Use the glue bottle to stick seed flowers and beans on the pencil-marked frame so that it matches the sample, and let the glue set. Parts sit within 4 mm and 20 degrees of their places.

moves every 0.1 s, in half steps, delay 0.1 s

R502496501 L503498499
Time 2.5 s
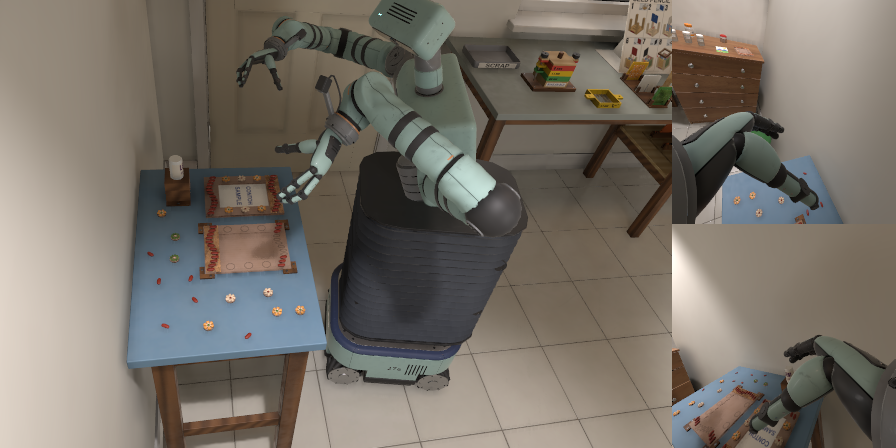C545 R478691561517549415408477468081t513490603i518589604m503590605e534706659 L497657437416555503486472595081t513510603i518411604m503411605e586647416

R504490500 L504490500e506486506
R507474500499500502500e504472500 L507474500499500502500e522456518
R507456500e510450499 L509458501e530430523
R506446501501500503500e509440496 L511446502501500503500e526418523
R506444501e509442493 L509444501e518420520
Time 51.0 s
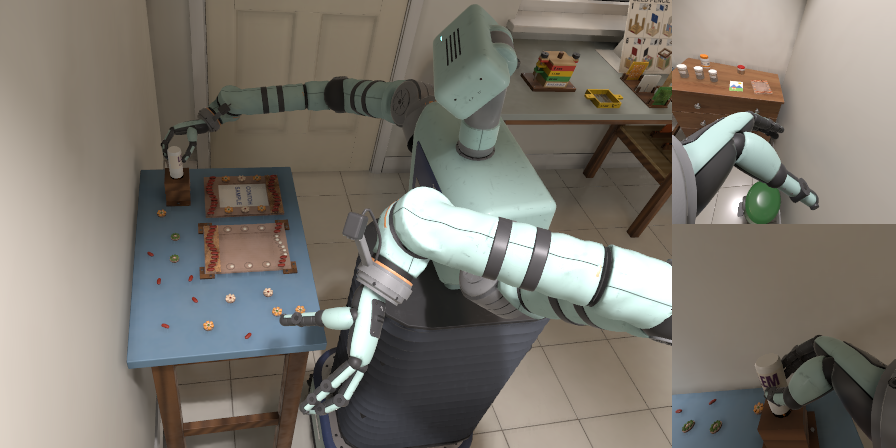C545 R430724521489552415401492508025t514521604i517560605m504557606e530693563 L507634331417555488468472591081t513510603i518411604m503411605e607605339

R502498500500500502500
R502502500
R502504500
R502502500
R502500500
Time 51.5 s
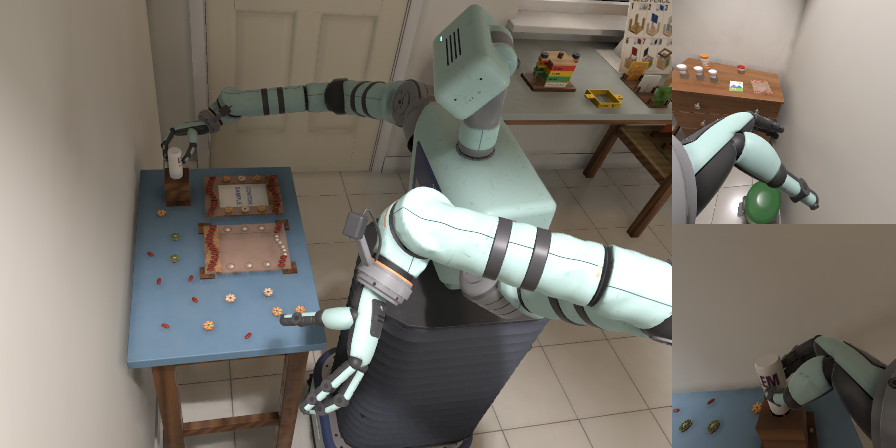C545 R430725521489552415401492508025t514521604i517560605m504557606e530694562 L507634331417555488468472591081t513510603i518411604m503411605e607605339

R504502500
R502504500
hold
hold
hold
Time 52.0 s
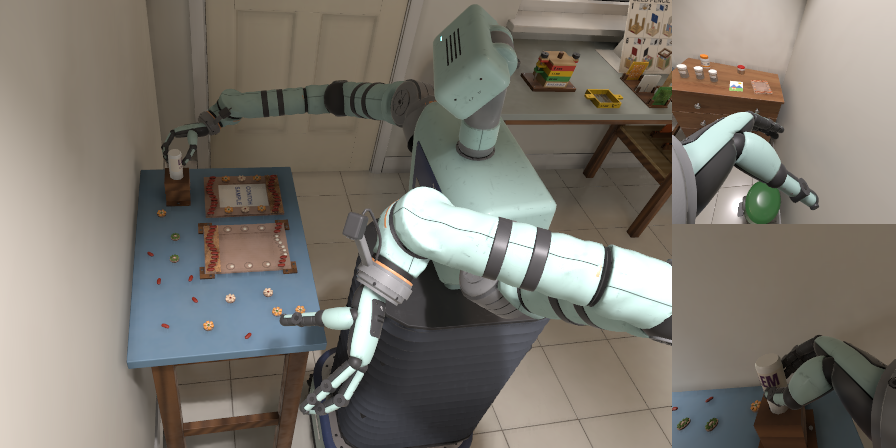C545 R430727521489552415401492508025t514521604i517560605m504556606e530695562 L507634331417555488468472591081t513510603i518411604m503411605e607605339

hold
hold
R504498498
R504502498502500498500
R502506500
R502508500t499516496m500490496
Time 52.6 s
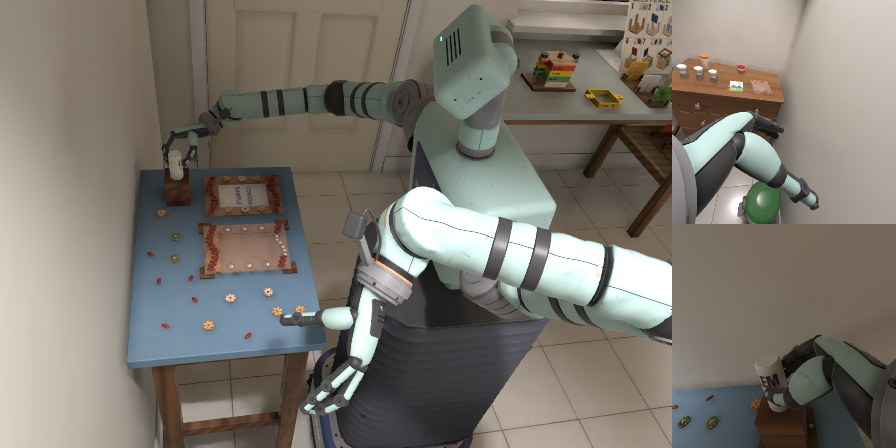C545 R430727520489552415401493508025t514521604i517559605m504556606e530695562 L507634331417555488468472591081t513510603i518411604m503411605e607605339

R502510500
R502510500
R502506500
R502502500
hold
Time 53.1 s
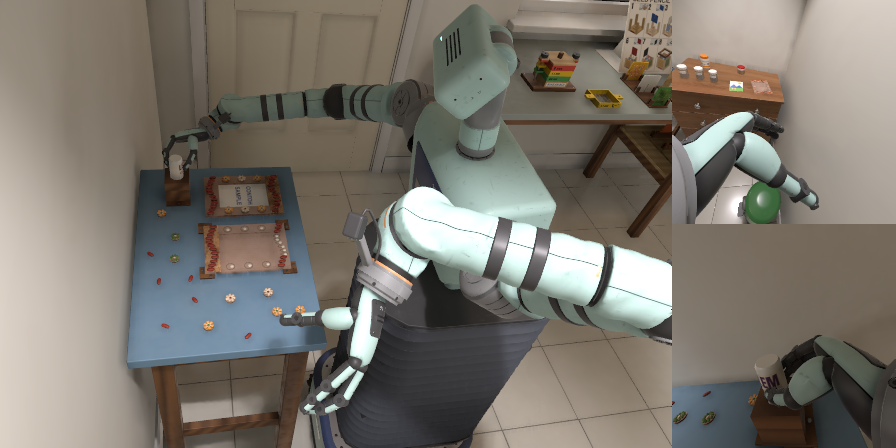C545 R430731521489552415401493508025t513520605i517559605m504556606e530697560 L507634331417555488468472591081t513510603i518411604m503411605e607605339

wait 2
Rt500509498i500497499m500495498
Rt501500500i500499500m500499500
Rt500499500i500501500m500501500
Rt500499500i500502500m500502500
Rt500499500i500503500m500503500
Rt500498500i500503500m500503500
R502498500t500492499i500508500m500510499
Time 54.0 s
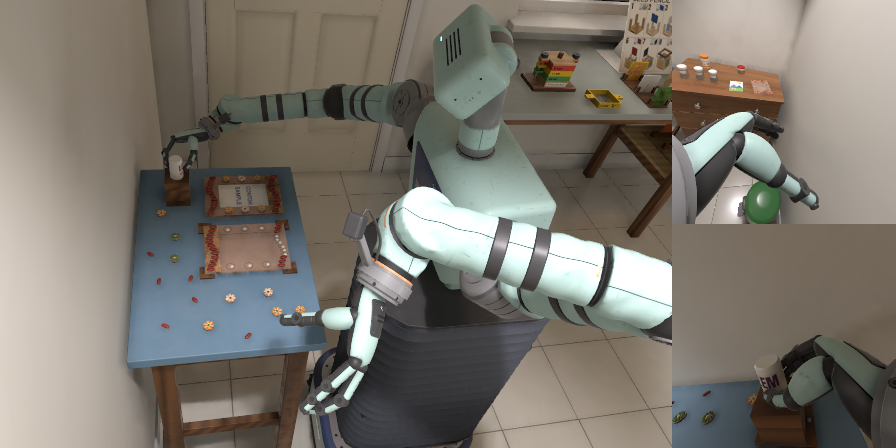C545 R430731521489552416401493508030t513518605i517562605m504559606e530697560 L507634331417555488468472591081t513510603i518411604m503411605e607605339

Rt500490499i500510500m500512499
Rt500492500i500507500m500509499
Ri501502500
hold
hold
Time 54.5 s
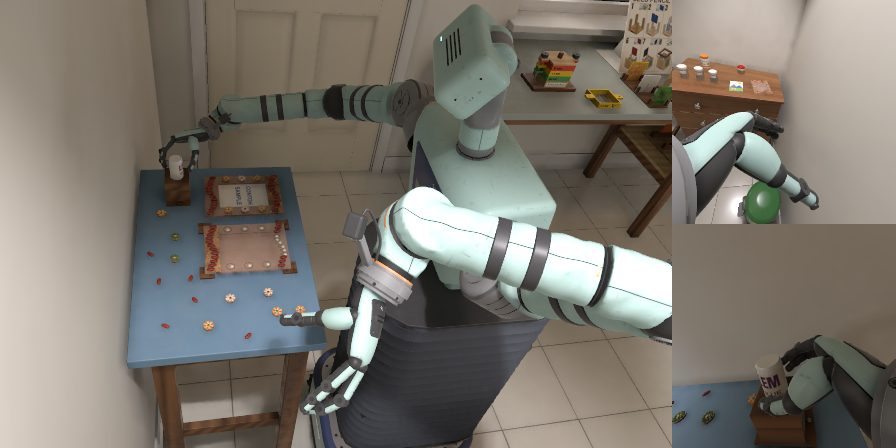C545 R430731521489552416401493508051t513507605i518571605m503571605e530697560 L507634331417555488468472591081t513510603i518411604m503411605e607605339

R504494502
R505490507
R508480517
R511470529502498502500
R518466532506494501500
R526464529508492501500
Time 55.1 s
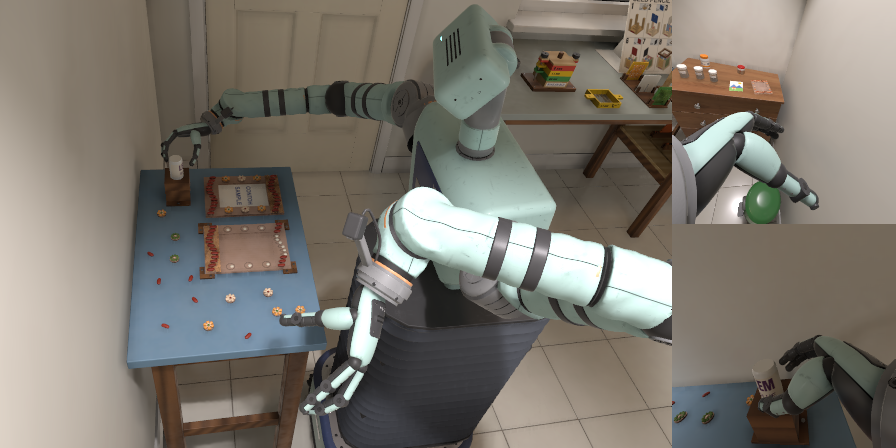C545 R432727525490554416401492507051t513507605i518570605m503571605e532693564 L507634331417555488468472591081t513510603i518411604m503411605e607605339

R528468519508490501500
R525476509510488499500
R520480500514486498500
R521482491518482500500
R520484484522478501500
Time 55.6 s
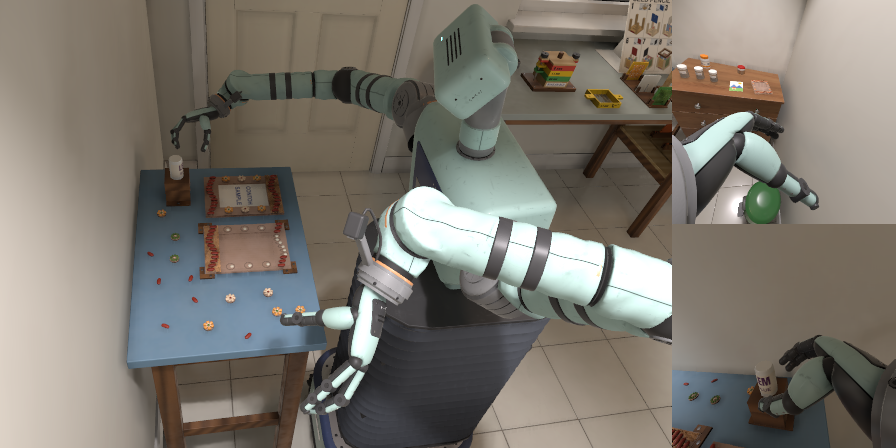C545 R439721529499563422400492495051t513507605i518570605m503571605e534686569 L508634331417555488468472591081t513510603i518411604m503411605e607605339

R520486480524476501500
R519488476524476501500
R517490474525474503500e484472502
R517492474527474503500
R515494472527476505500
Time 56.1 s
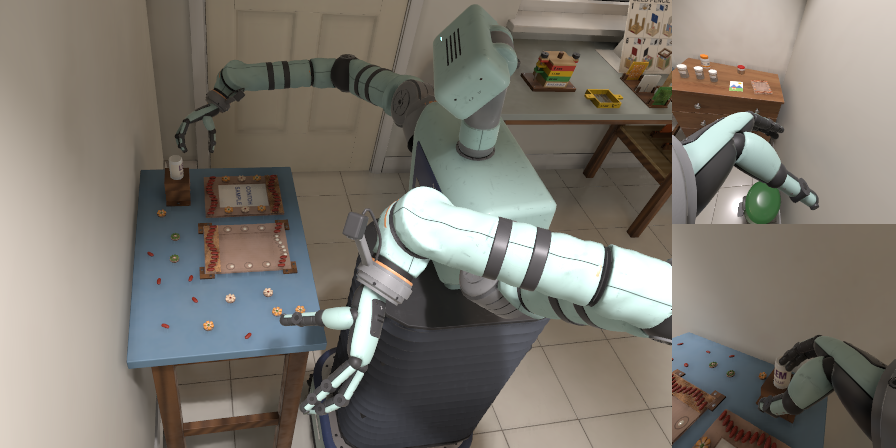C545 R443719524512577438404493473051t513507605i518570605m503571605e532680570 L508634331417555488468472591081t513510603i518411604m503411605e607605339

R515492470525476507500
R514494468525476507500
R512496468525476509500
R512496468523474509500
R512498466522474512500
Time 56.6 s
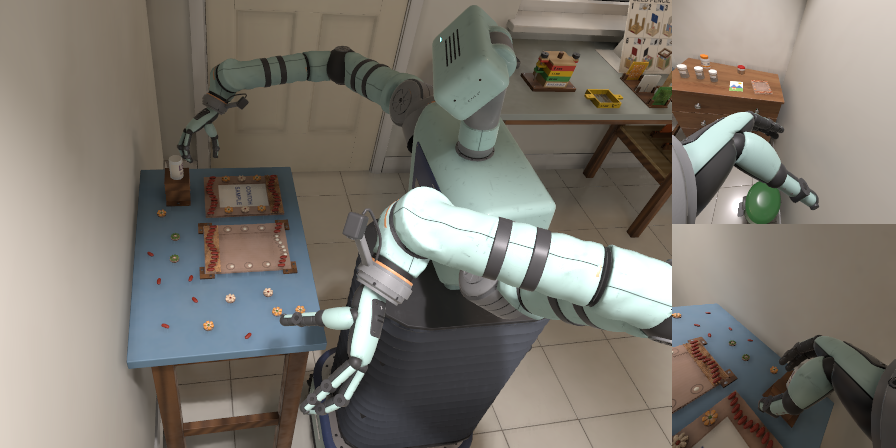C545 R447719516517592465415496448051t513507605i518570605m503571605e527675569 L508634331417555488468472591081t513510603i518411604m503411605e607605339

R512500466522476514500
R512500468522476514500
R512498468520476516500
R512498466520474516500
R512500466518474518500
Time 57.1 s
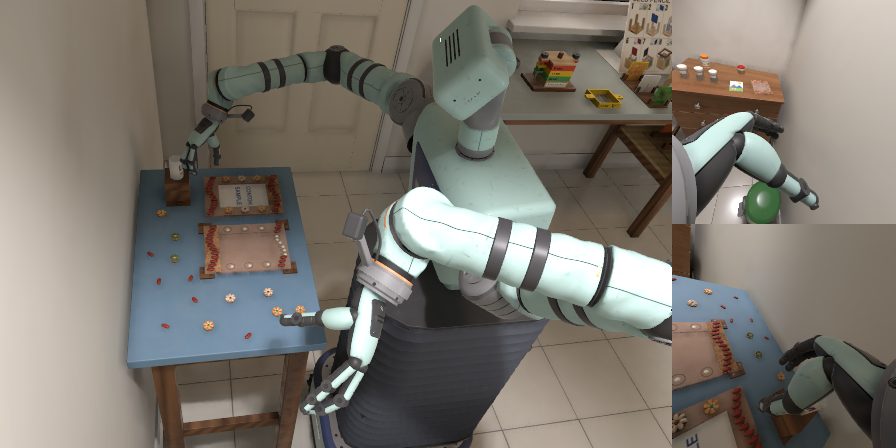C545 R450720509511598486428498431051t513507605i518570605m503571605e525674567 L507634331417555488468472591081t513510603i518411604m503411605e607605339

R510500469516476518500
R512502468516476518500
R512502468515476520500
R510502469515476522500
R511502471513474523500
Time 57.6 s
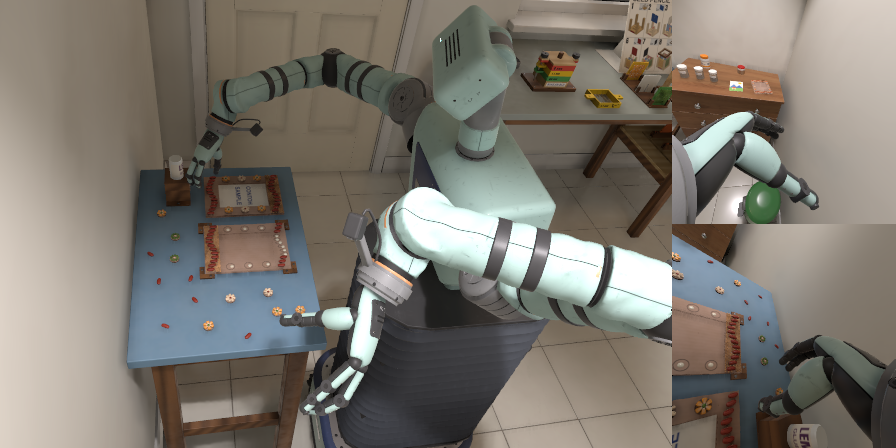C545 R452721500494600503447499415051t513507605i518570605m503571605e523676565 L507634331417555488468472591081t513510603i518411604m503411605e607605339

R512502468511474523500
R513504470511476521500
R511504475508478519500
R509502477506482517500
R508500481506486515500
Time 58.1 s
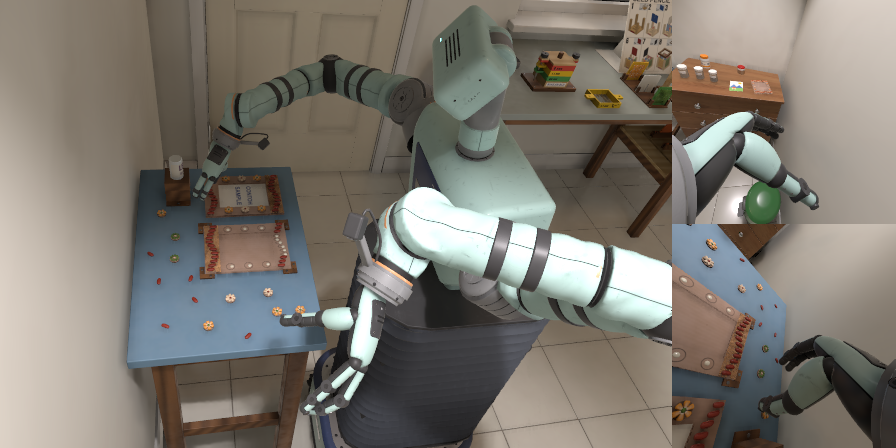C545 R454723493472595509468500405051t513507605i518570605m503571605e522680564 L507634331417555488468472591081t513510603i518411604m503411605e607605339

R507500487503488512500
R503500494501492508500
R504498496500496504500
R504498498
R502498500
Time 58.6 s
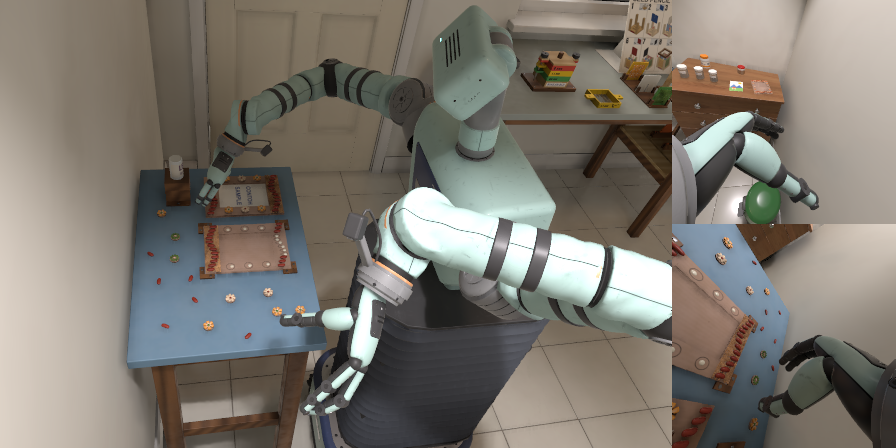C545 R455723489462592509477500403051t513507605i518570605m503571605e523682563 L507634331417555488468472591081t513510603i518411604m503411605e607605339

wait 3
Ri499501500m500499500
Rt499496500i498506501m500491498
Rt500490500i497512500m501473482
Rt500485499i496513499m501468467
Rt500486498i497512498m501478463
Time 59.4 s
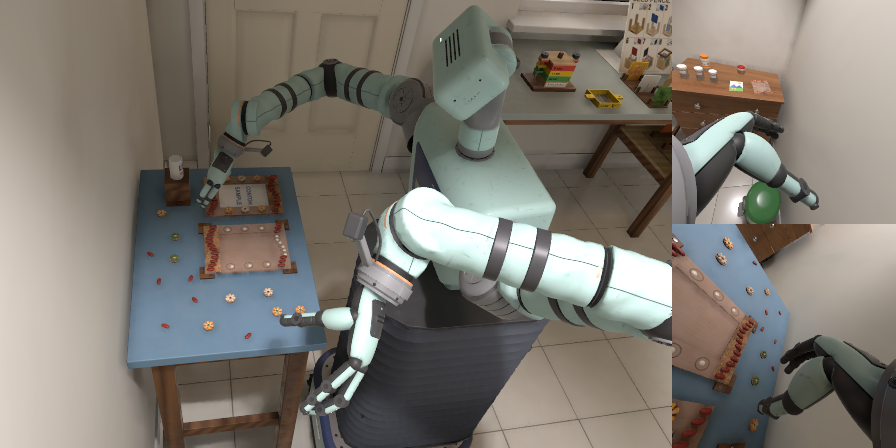C545 R455723489462592509477500403051t513501605i516579606m504551595e523682563 L507634331417555488468472591081t513510603i518411604m503411605e607605339

hold
Ri499504499m501498489
Rt500498500m500499496
Rm500500498
hold
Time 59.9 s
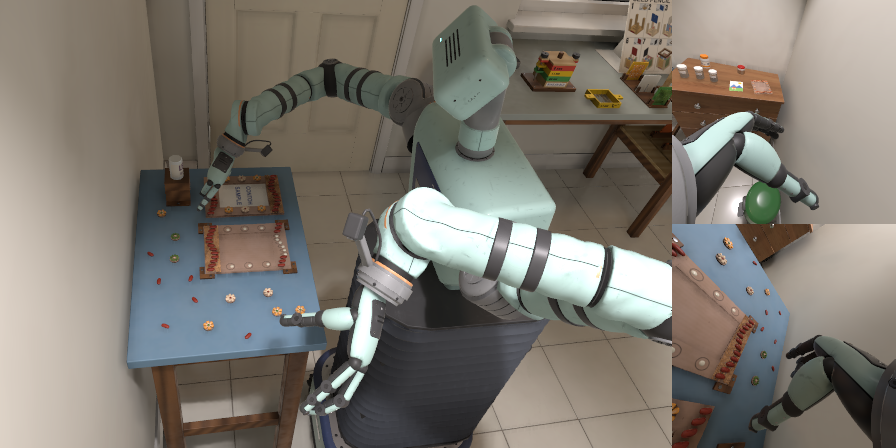C545 R455723489462592509477500403061t513489603i513589604m505536563e523682563 L507634331417555488468472591081t513510603i518411604m503411605e607605339

hold
R501500492500502500500t500501500i500496501
R502502482500506500500t500506501i500489497
R500508468500512500500t500509499i500484490
R500514452500516498500t500512495i500486487
